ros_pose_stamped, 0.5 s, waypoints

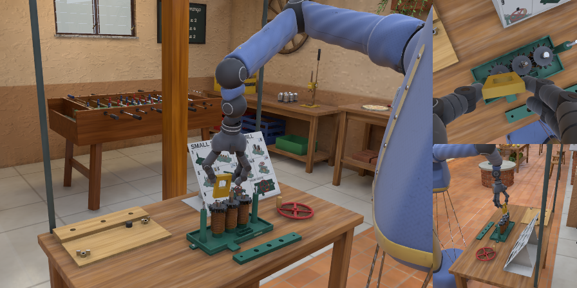R 614 -328 237, 15 -21 -97, -84 -55 -1, 54, tips 0 -39 176, 15 32 182, -15 43 178. Base. Camera 220 802 685, 34 -90 -27, -93 -36 3
pose: {position: {x: 0.6142, y: -0.3281, z: 0.2374}, orientation: {x: 0.872, y: -0.471, z: 0.116, w: 0.058}}
gripper: {position: 0.0541}
thumb: {thumb_x: 0.0000, thumb_y: -0.0389, thumb_z: 0.1762}
index: {index_x: 0.0152, index_y: 0.0324, index_z: 0.1819}
middle: {middle_x: -0.0152, middle_y: 0.0431, middle_z: 0.1779}
base: {forward: 0.0000, left: 0.0000, turn_left: 0.000}

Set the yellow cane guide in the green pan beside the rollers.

pose: {position: {x: 0.5271, y: -0.3554, z: 0.1628}, orientation: {x: 0.913, y: -0.366, z: 0.163, w: 0.070}}
gripper: {position: 0.0392}
thumb: {thumb_x: 0.0000, thumb_y: -0.0269, thumb_z: 0.1734}
index: {index_x: 0.0152, index_y: 0.0148, index_z: 0.1777}
middle: {middle_x: -0.0152, middle_y: 0.0430, middle_z: 0.1783}
base: {forward: 0.0001, left: 0.0000, turn_left: 0.000}
